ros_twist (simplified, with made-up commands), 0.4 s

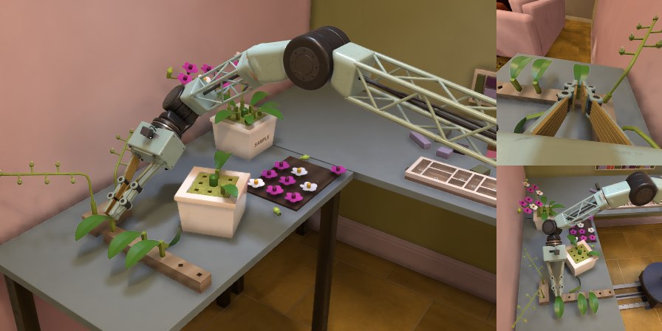R 1083 257 90, -1 82 -57, 100 1 0, 9. Camera 65 1077 921, 51 -71 -49, -81 -59 1

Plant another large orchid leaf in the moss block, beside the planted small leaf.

twist: {linear: {x: 0.000, y: 0.000, z: 0.047}, angular: {x: 0.00, y: 0.00, z: 0.00}}
gripper: {position: 0.000}
